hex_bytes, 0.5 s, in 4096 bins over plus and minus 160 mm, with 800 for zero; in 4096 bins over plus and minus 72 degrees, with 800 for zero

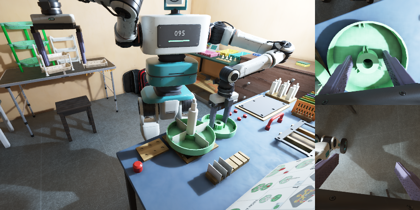R -370 175 652, 0 100 0, -98 0 -21, 128. L 306 494 662, 0 100 0, 93 0 37, 68. Base. Camera 517, 0 50 86, 100 0 0

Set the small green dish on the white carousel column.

8008008008008008000007FF802806800800800B51800800800
